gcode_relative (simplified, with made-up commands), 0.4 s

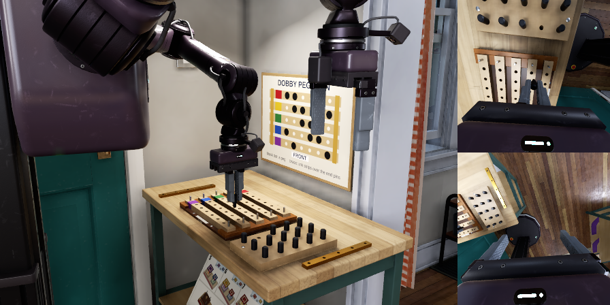R 400 -193 1131, 0 0 -100, 0 -100 0, 110. L 361 198 905, 0 0 -100, -97 -25 0, 12. Base. Camera 69 -727 1252, 28 93 -24, 96 -29 -1

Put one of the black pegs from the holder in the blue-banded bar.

T1 G91 G1 X-0.2 Y0.4 Z0.1
T2 G91 G1 X-17.6 Y91.3 Z0.4 A0.0 B0.0 C0.0 S6.3
